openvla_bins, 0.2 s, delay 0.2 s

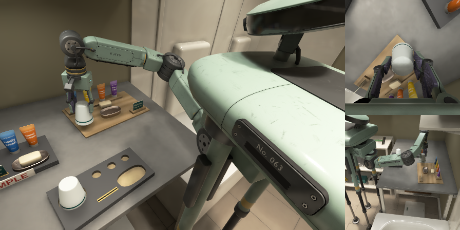R -353 -30 733, -15 80 59, -99 -11 -10, 54. Base. Camera 1408, 14 -80 -58

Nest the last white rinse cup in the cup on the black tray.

138 143 94 128 128 128 106 128 128 128
